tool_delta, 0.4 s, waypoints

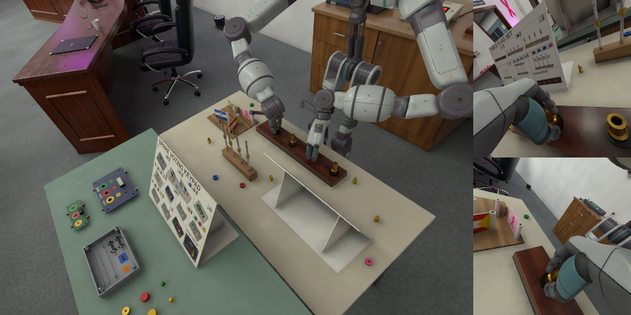R 66 957 1065, -1 100 0, 31 0 95, 22, tips 21 36 154, 33 79 155, 9 79 155. L 218 958 867, -1 100 0, 31 0 95, 23, tips 22 -36 153, 34 -80 155, 9 -79 155. Base. Camera 1017, -10 73 68, 99 14 0

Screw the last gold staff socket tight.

R500501501500500514482t501508499i500495499m500496499 L500500500500500515482t500494498i500506498m499504499 B500500500
